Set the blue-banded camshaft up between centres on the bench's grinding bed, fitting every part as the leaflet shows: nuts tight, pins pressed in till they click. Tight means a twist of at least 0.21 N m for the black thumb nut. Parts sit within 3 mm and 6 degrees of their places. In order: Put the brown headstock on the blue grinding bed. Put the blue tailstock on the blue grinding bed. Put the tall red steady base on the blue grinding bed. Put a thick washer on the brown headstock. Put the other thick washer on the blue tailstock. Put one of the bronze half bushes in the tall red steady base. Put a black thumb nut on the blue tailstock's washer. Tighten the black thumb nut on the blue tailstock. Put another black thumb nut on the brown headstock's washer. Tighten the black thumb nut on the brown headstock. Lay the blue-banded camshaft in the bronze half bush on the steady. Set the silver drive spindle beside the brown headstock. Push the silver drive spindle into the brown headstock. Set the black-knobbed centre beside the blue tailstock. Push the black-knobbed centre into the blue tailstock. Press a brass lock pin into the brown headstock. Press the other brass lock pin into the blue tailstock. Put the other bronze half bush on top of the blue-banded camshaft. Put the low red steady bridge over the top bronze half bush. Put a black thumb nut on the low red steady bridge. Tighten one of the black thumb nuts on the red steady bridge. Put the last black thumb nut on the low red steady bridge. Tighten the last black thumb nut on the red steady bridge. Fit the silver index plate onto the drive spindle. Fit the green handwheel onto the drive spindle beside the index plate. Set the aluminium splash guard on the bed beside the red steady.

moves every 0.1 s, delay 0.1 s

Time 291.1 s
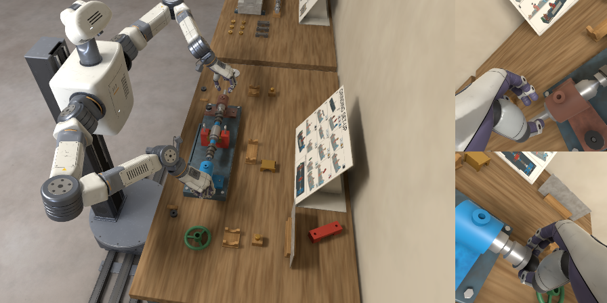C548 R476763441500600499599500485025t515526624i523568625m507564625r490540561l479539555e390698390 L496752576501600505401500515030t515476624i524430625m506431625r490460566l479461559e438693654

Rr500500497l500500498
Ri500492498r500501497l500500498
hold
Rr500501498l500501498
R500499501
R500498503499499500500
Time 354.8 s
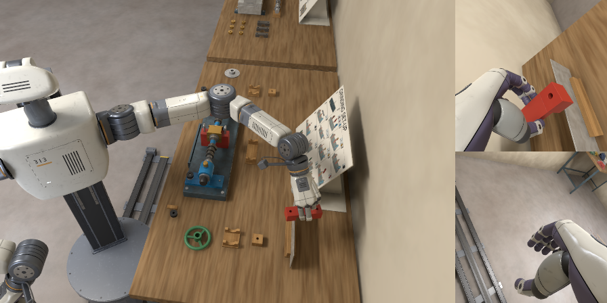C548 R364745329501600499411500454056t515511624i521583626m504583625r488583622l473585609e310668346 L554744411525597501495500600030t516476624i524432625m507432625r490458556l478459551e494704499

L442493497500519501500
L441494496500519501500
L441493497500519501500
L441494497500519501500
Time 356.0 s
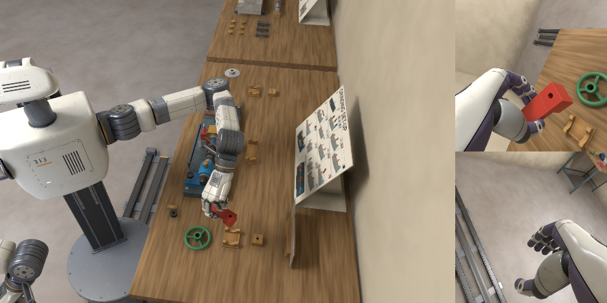C548 R364745329501600499411500454056t515511624i521583626m504583625r488583622l473585609e310668346 L487737407519597485564499577030t516476624i524432625m507432625r490458556l478459551e490706510

L460495497500513501500
L472496498500509501500
L485498500500505501500
L494499500
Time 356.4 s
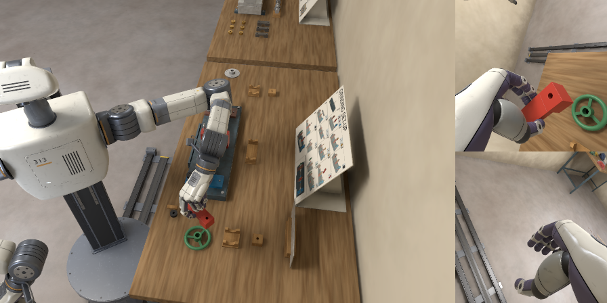C548 R364745329501600499411500454056t515511624i521583626m504583625r488583622l473585609e310668346 L475735406516597482574500568030t516476624i524432625m507432625r490458556l478459551e491706508

hold
hold
B500501501
B499501507
B497502517
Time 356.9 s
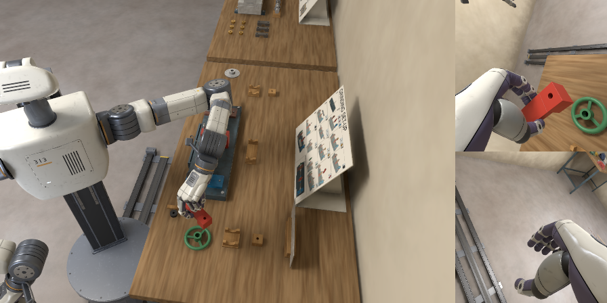C548 R365745329501600499411500454056t515511624i521583626m504583625r488583622l473585609e311668346 L475735406516597482574500567030t516476624i524432625m507432625r490458556l478459551e491706508

B495503530
B493505543
B492506555
B491508563
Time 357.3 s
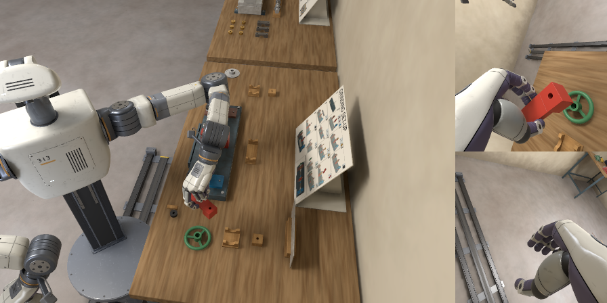C548 R377745333501600499416500446056t515511624i521583626m504583625r488583622l473585609e325668345 L480735420518597484567500574030t516476624i524432625m507432625r490458556l478459551e485706526

B490509571
B490510576
B490511579
B490512580
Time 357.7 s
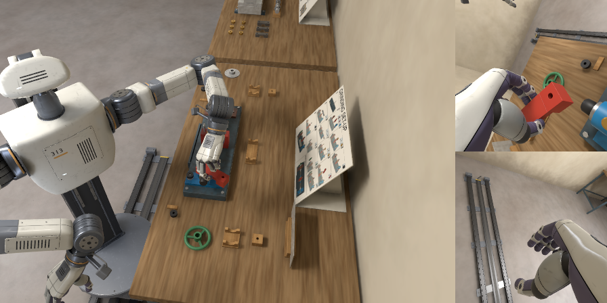C548 R405745346501600499429500430056t515511624i521583626m504583625r488583622l473585609e352668347 L487735452521597488551500586030t516476624i524432625m507432625r490458556l478459551e471706558

B491512581
B493512577
B494512572
B494511564
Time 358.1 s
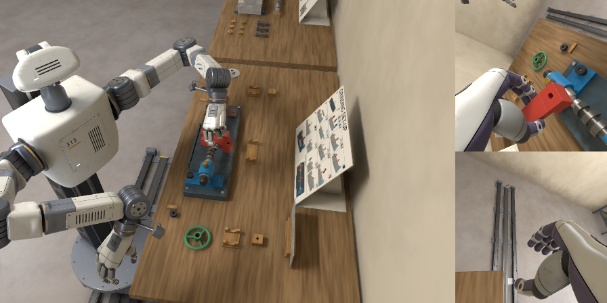C548 R433744367501600499447500415056t515511624i521583626m504583625r488583622l473585609e381668355 L489735488523597492530500595030t516476624i524432625m507432625r490458556l478459551e450706587

B496509554
B497507544
B498505532
B499503519
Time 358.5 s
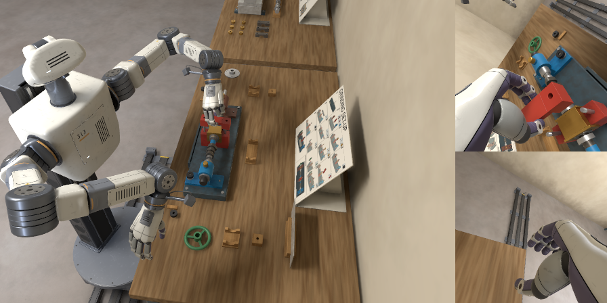C548 R449745383501600499460500409056t515511624i521583626m504583625r488583622l473585609e397668362 L487735512524597496516500599030t516476624i524432625m507432625r490458556l478459551e435706602

L500499499501500500500
hold
hold
hold
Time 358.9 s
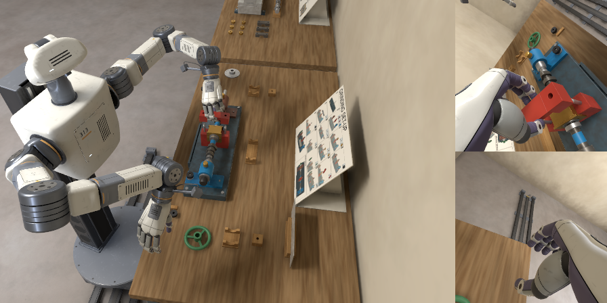C548 R451745385501600500462500408056t515511624i521583626m504583625r488583622l473585609e399668363 L486735515524597497514500599030t516476624i524432625m507432625r490458556l478459551e434706603

hold
L500505501500500499500
L499510500
L498513500500501498500
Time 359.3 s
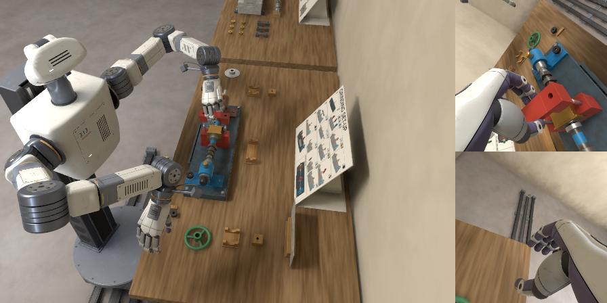C548 R451745385501600500462500408056t515511624i521583626m504583625r488583622l473585609e398668363 L486736515524597497514499599030t516476624i524432625m507432625r490458556l478459551e433706603

L499511501
L499507501t502477494i499509498r500499499l500499500
L500502501500500499500
hold
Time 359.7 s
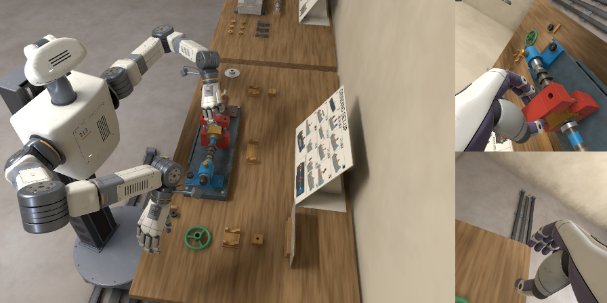C548 R451745385501600500462500408056t515511624i521583626m504583625r488583622l473585609e398668363 L486740515526597497515499599030t516476624i524431625m507431625r490457556l478458551e432706604

hold
hold
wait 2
L500499498
hold
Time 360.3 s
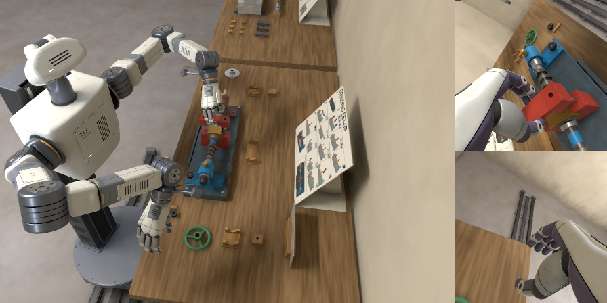C548 R451745385501600500462500408056t515511624i521583626m504583625r488583622l473585609e398668363 L486740515526596497515499599029t517476624i524431625m507431625r490457556l478458551e432706604

hold
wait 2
L500500500
L500501500500501501500
L500502500
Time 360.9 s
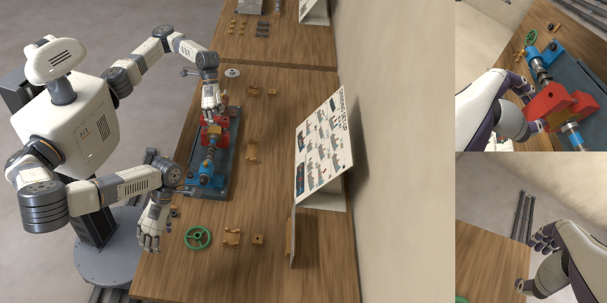C548 R451745385501600500462500408056t515511624i521583626m504583625r488583622l473585609e398668363 L486740514526596497515499599029t517476624i524431625m507431625r490457556l478458551e432706603

L500502500
L500503500
L500504500
L499505500
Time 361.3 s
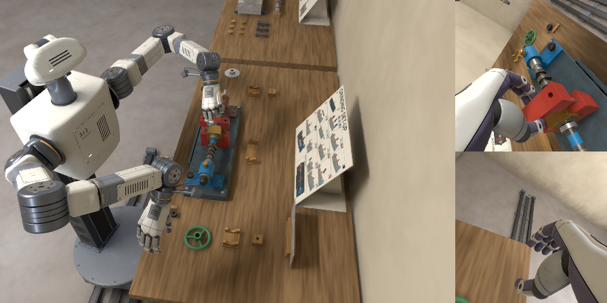C548 R451745385501600500462500408056t515511624i521583626m504583625r488583622l473585609e398668363 L486742514526597497515499599030t517476624i524431625m507431625r490457556l478458551e432706603

L499505500
L500504500
L500504500
L501503499500499500500
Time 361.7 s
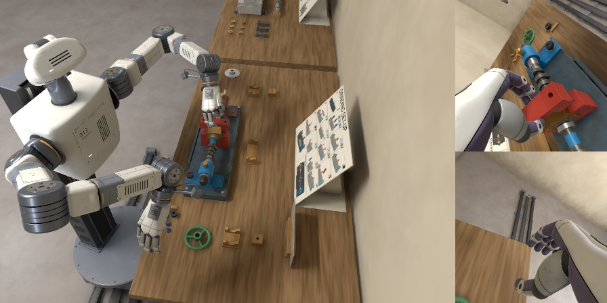C548 R451745385501600500462500408056t515511624i521583626m504583625r488583622l473585609e398668363 L486744514526597497515499599030t517476624i524431625m507431625r490457556l478458551e432707604

L501501499500498500500
L500500500500501500500
L498500501500504500500
L499500499500501500500
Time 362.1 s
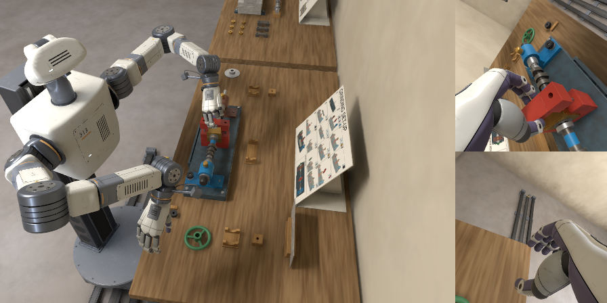C548 R451745385501600500462500408056t515511624i521583626m504583625r488583622l473585609e398668363 L486744515526597497517499599030t517476624i524431625m507431625r490457556l478458551e432707603

L500500497500497500500
L501500499
L501500502500501500500
L501502501
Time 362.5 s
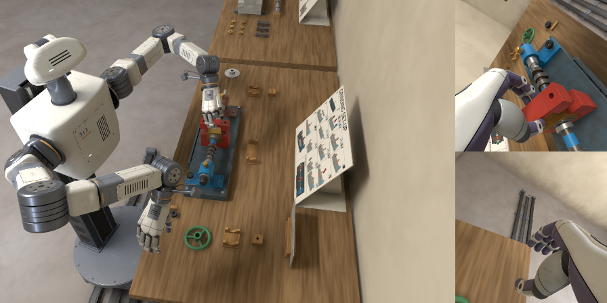C548 R451744385501600500462500408056t515511624i521583626m504583625r488583622l473585609e398668363 L486745515526597497515499599030t517476624i524431625m507431625r490457556l478458551e432707604

L500503499
L499504499
L499504500
L499504500
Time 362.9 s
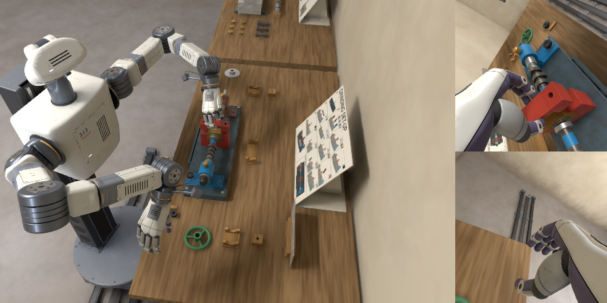C548 R451745385501600500462500408056t515511624i521583626m504583625r488583622l473585609e398668363 L486746515525597497516499599030t517476624i524431625m507431625r490457556l478458551e432707604

L500504499
L501502499500498500500t500478493m498511496
L502501499
L500500501500501500500
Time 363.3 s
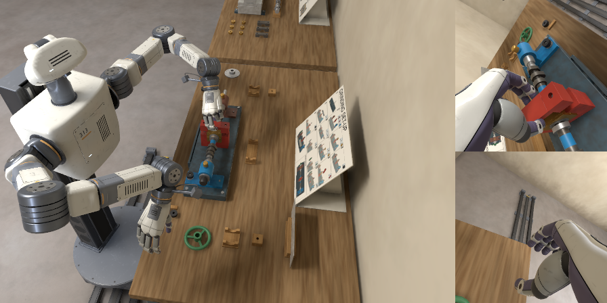C548 R451744385501600500462500408056t515511624i521583626m504583625r488583622l473585609e398668363 L486748514525597497514499599030t516476624i524431625m506431625r490457556l478458551e432707604

L498500501500504499500
L499500499500501500500
L500499497500497500500
L501499499499499500500
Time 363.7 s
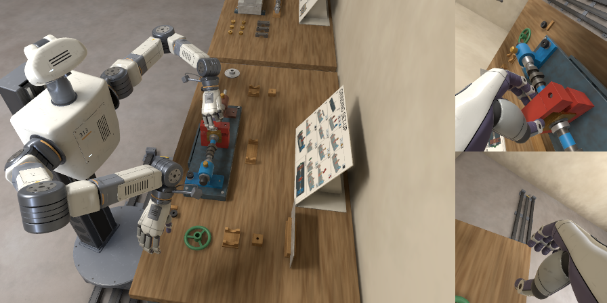C548 R451745385501600500462500408056t515511624i521583626m504583625r488583622l473585609e398668363 L486748514525597497515499599030t516476624i524431625m505432625r490457556l478458551e432707604

L501499502499503499500
L500499501500503500500
L498500498500499500500
L499502498
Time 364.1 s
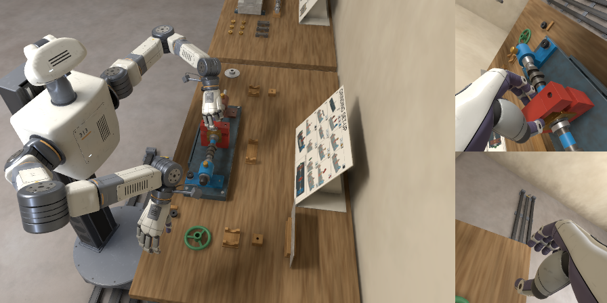C548 R451745385501600500462500408056t515511624i521583626m504583625r488583622l473585609e398668363 L486748515526597496518499598029t516476624i524431625m505431625r490457556l478458551e431707604

L500504500500499500500
L501504500
L500505499
L500505500
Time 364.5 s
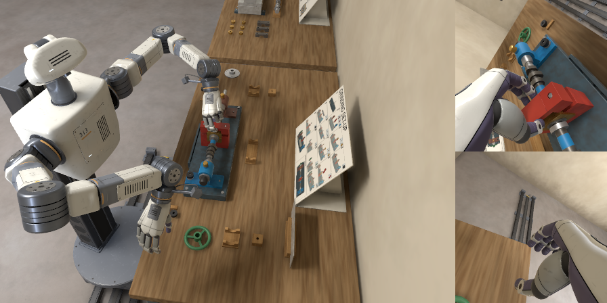C548 R451745385501600500462500408056t515511624i521583626m504583625r488583622l473585609e398668363 L486750514526597497516499599030t516476624i524431625m505432625r490457556l478458551e431707604

L500505500
L500505500
L500504499
L500503500
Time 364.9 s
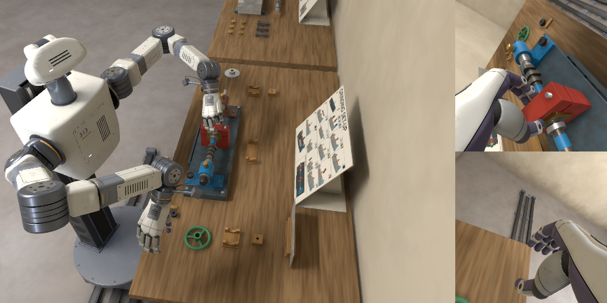C548 R451745385501600500462500408056t515511624i521583626m504583625r488583622l473585609e398668363 L486752514526597497516499599030t516476624i524431625m505432625r490457556l478458551e431707604

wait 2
Lt500487497i499505499m500506498
Lt500499500i500501500m500501500
Lt500502500i500498500m500498500
Lt500503500i500496500m500496500
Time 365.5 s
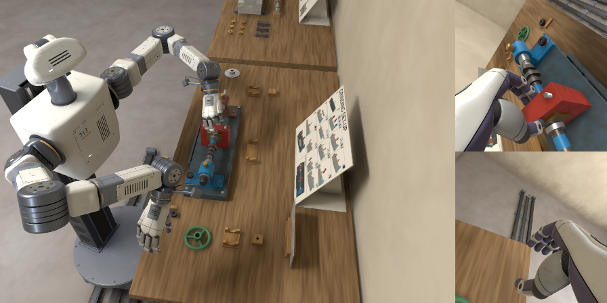C548 R451745385501600500462500408056t515511624i521583626m504583625r488583622l473585609e398668363 L486752514526597496516499599032t516478624i524431625m505431625r490457556l478458551e431707604

Lt500507500i500491500m500491500r500501502l500501501
Lt499507500i500490500r500502504l501502503
Lt499505500i500494500m501495500l501502506
Lt500501500r500501506l500501504
